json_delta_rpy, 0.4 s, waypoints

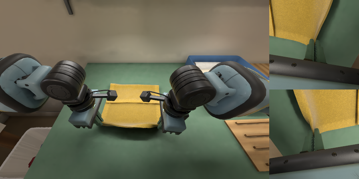R 372 -97 51, 1 10 -99, 100 -9 0, 4. L 385 133 51, -2 -10 -99, -100 8 1, 3. Base. Head 0 48. Camera 221 0 414, 67 0 -74, 0 -100 0

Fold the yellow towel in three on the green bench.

{"right": {"position": {"x": 19.8, "y": -1.9, "z": 25.6}, "rotation": {"roll": 0.0, "pitch": 3.0, "yaw": 0.1}, "grip": 0.01}, "left": {"position": {"x": 20.3, "y": -1.3, "z": 25.7}, "rotation": {"roll": 0.3, "pitch": 2.8, "yaw": 0.0}, "grip": 0.04}}
